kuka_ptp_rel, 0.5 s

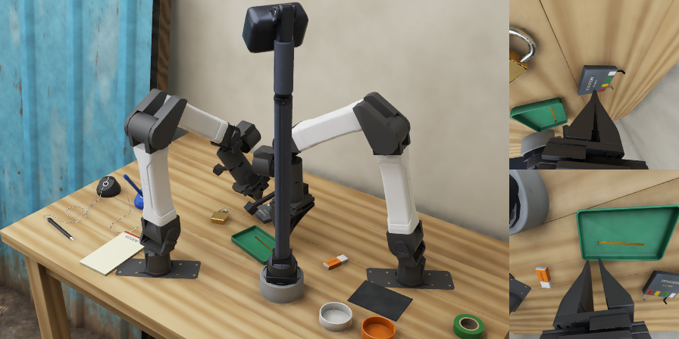R joints 65 14 107 63 89 103, 154 5 42, -5 -6 -100, 61 79 -8, 16. L joints 36 -2 129 34 64 -104, 310 74 45, -1 -53 -85, 59 -69 43, 0. Camera -1199 -27 984, 87 6 -49, 7 -100 0

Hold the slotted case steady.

R: PTP_REL {A1 2.41, A2 0.11, A3 1.11, A4 -3.41, A5 0.43, A6 2.69}
L: PTP_REL {A1 0.19, A2 0.62, A3 2.11, A4 -3.10, A5 0.79, A6 0.34}
